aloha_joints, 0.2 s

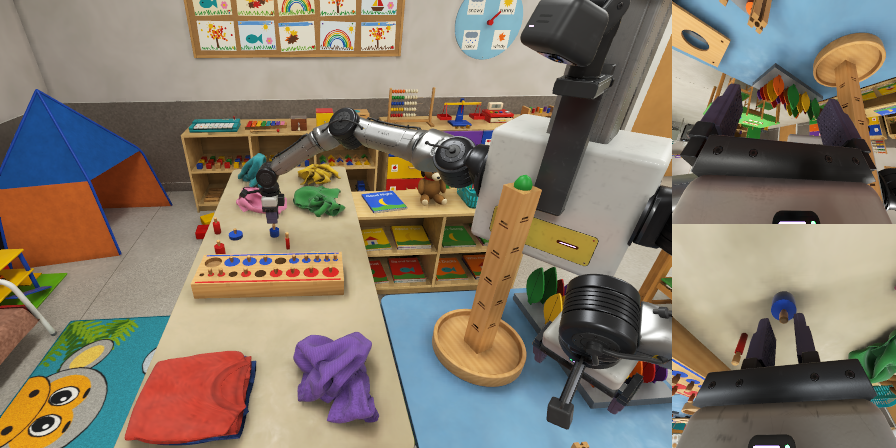R joints 46 97 -93 58 124 -55 -5, 187 -838 77, 0 0 -100, -70 -71 0, 26. L joints 92 41 -87 117 116 -102 -111, 381 162 287, -40 7 -91, -18 -98 0, 94. Torso joints 296. Base. Camera 885 141 754, -63 -59 -51, -69 73 0
[1.606, 0.720, -1.521, 2.047, 2.016, -1.782, -1.939, 1.00, 0.802, 1.689, -1.626, 1.012, 2.159, -0.960, -0.091, 0.27, 0.296, 0.000, 0.000, 0.000]

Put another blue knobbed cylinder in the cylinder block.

[1.606, 0.721, -1.521, 2.047, 2.017, -1.782, -1.939, 1.00, 0.797, 1.682, -1.638, 1.011, 2.171, -0.945, -0.095, 0.27, 0.296, 0.000, 0.000, 0.000]
